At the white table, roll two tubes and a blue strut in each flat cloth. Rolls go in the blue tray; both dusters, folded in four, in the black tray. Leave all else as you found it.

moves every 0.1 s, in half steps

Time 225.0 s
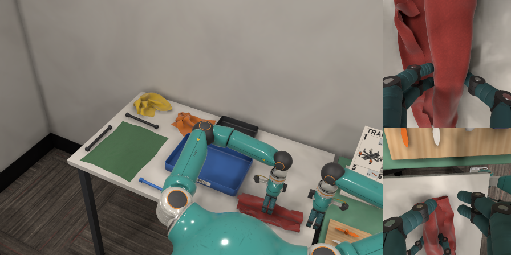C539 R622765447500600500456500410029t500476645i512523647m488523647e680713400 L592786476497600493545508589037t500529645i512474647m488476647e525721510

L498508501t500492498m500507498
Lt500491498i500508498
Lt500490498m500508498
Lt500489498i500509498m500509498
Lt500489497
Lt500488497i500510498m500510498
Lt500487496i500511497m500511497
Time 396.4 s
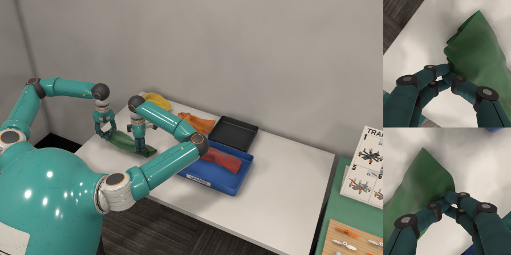C539 R460773543500600499520499402000t500495645i512504647m488502646e518727498 L421774563500600500596500526000t500503644i512495647m488499645e349726581

R505482504500514500500 L502482509500484500500
R507484506500514500500 L502484509500484500500
R506486508500512500500 L501484511500486500500
R504488507500510500500 L501484511500488500500
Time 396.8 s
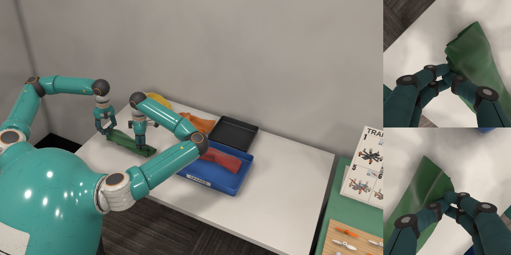C539 R461769544500600499511499401000t500495645i512504647m488502646e518725498 L422771566500600500593500537000t500503644i512495647m488499645e349724581

R505488505500510500500 L502488509500490500500
L503494505499492502500
hold
L500500500
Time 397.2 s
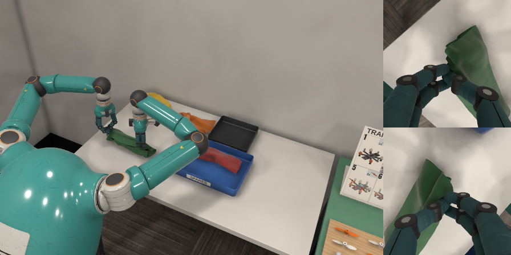C539 R461768545500600499507500400000t500495645i512504647m488502646e517724498 L422769566499600499591501541000t500503644i512495647m488499645e350723581

hold
hold
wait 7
R503494505500504500500 L503494505500496500500
R503486511501506498500 L506486510501492498500
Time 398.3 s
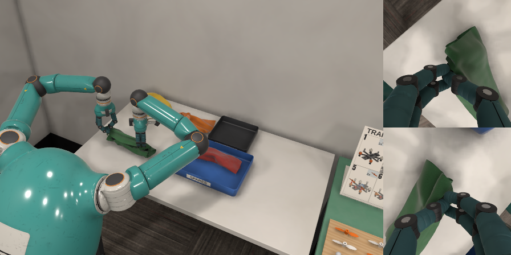C539 R462768545500600499506499400000t500495645i512504647m488502646e517724498 L422769567499600500591501542000t500503644i512495647m488499645e350723581

R504482516501508498500 L506480514501490498500
R505480518500510500500e493482504 L508480517500488500500
R509480521500512500500 L512480518500486500500
R510480522500512500500 L513480518502486501500
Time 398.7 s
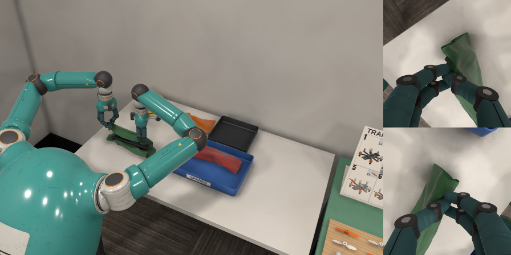C539 R463763550500600499498499400000t500495645i512504647m488502646e516721499 L425764571500600500586500551000t500503644i512495647m488500645e351721580

R510482524500512500500 L512482522502484501500
R511484526502514501500 L514484525500484500500i500521489
R513488529502514499500 L515488527501484498500
R514490531501512498500 L517490530501484498500
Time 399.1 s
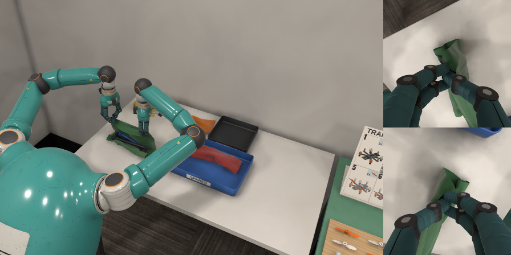C539 R466760555501600500488500401000t500495645i512504647m488502646e514720501 L428761576500600500580499560000t500503644i512495647m488500645e354719580

R515492534500512500500 L518492532500482500500
R517494534500514500500 L518494532500482500500
R517496534500514500500 L519496535500484500500
R517498534501512498500 L517496534500484500500
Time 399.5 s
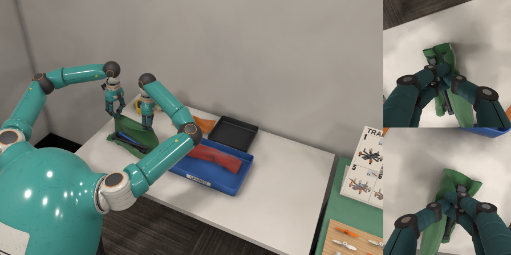C539 R469759563500600500479500402000t500495645i512504647m488502646e511720504 L432760583500600500572500570000t500503644i512495647m488500645e358718579

R517500534501512498500 L517498534502484501500
R515502534502510501500 L515500534502486501500
R514504531502508501500 L514504531500490500500
R515508529500508500500 L515508529501492498500
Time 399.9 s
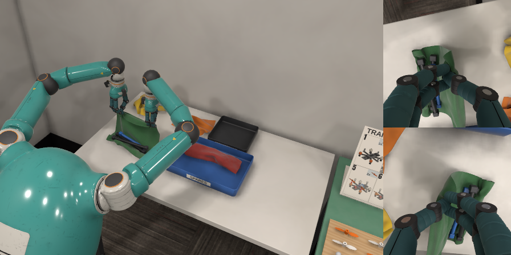C539 R473759570500600500472500404000t500495645i512504647m488502646e509720507 L435760590500600500565500576000t500503644i512495647m488500645e362718579

R513512527500506500500 L513512527501492498500
R514514525501506498500 L511514526500492500500
R510516522501506498500 L512516524500494500500
R510516522e489500509 L510516522502494501500
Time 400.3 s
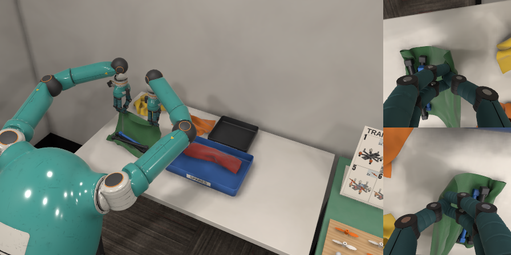C539 R475762575501600500468500405000t500495645i512504647m488502646e506721510 L438763596500600500561500579000t500503644i512495647m488500645e366720578

R509516519502504501500 L507516519502494501500
R506512514502504501500 L506512514
R504508507 L504506507501498498500
hold
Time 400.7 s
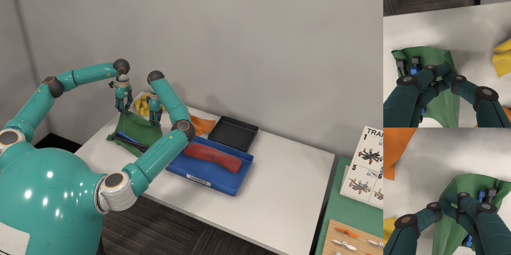C539 R477765578500600500466500406000t500495645i512504647m488502646e505722511 L439765598501600501559499581000t500503644i512495647m488500645e368721578

L499500502
hold
L500500500
hold
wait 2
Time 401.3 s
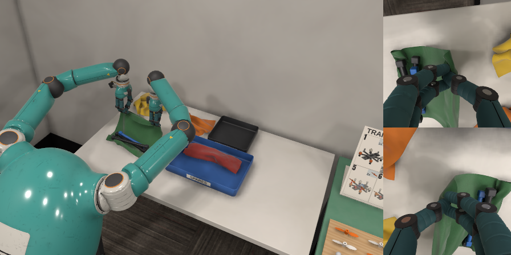C539 R477765578500600500466500406000t500495645i512504647m488502646e505722511 L439765598501600501559499581000t500503644i512495647m488500645e368721578

hold
hold
hold
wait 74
R504506507 L502506507
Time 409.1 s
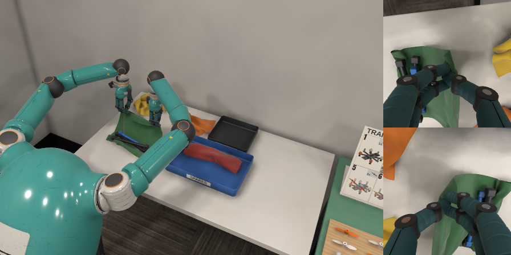C539 R477765578500600500466500406000t500495645i512504647m488502646e505722511 L439765598501600501559499581000t500503644i512495647m488500645e368721578

R507512512 L507514512498500501500
R510518517498498499500 L510520517
R509522519 L511522520
R509524519500498500500 L510524522500498500500
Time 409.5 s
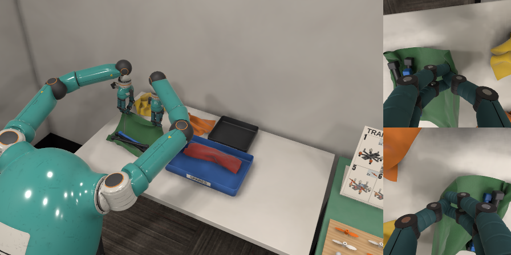C539 R478768581501600499467500406000t500495645i512504647m488502646e503724513 L441769602500600499559500581000t500503644i512495647m488500645e371723578

R511526520 L510528522
R511528520500498500500 L509530519
R509532519500496500500 L508532517500502500500
R508532517500496500500 L508532517
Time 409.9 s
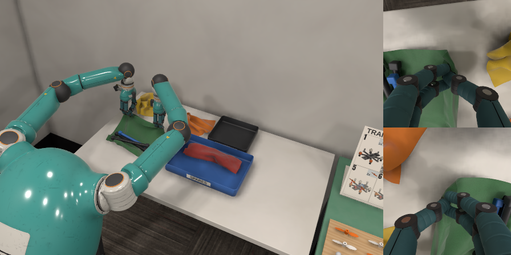C539 R480774585500600499469500405000t500495645i512504647m488502646e501727515 L443775606500600499559501581000t500503644i512495647m488500645e374726577

R508532515 L508532517502502501500
R507530512502498501500 L506532514502502501500
R505530512502496501500 L505530512500502500500
R504526509 L504526509500502500500
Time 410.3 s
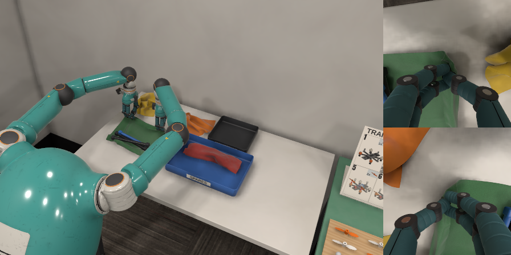C539 R482781588500600500471500404000t500495645i512504647m488502646e500731516 L444782609500600499561501580000t500503644i512495647m488500645e377730576

R502522507 L503522505
R503512503 L501512502
R502504501
hold
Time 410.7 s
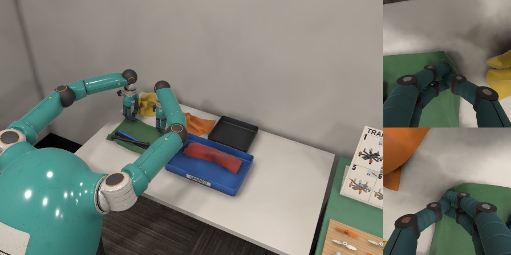C539 R482784589500600500472500404000t500495645i512504647m488502646e499732517 L445785609499600500561501579000t500503644i512495647m488500645e378731576

hold
L499500502
Rt500524485i500479488m500482489 Lt500478486i500520489m500515491
Rt500516490i500486492m500489493 Lt500486491i500513493m500508495
Rt500501497i500500497m500502498 Lt500501498i500500498m500496500
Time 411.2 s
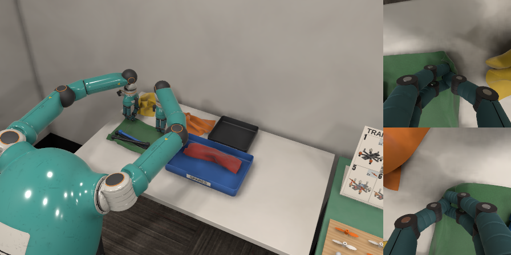C539 R482784589500600500472500404000t500495645i512505647m488502646e499732517 L445785610500600500561500579000t500503644i512495647m488499645e378731576

Rt500491500i500508499m500510500 Lt500511501i500492500m500488502
Rt500490501i500509500m500511501 Lt500512502i500491500m500487502
Rt500490502i500509501m500510501 Lt500512502i500491501m500488502
Rt500496501i500504501m500505501 L500500500500502500500t500505501i500496501m500495501
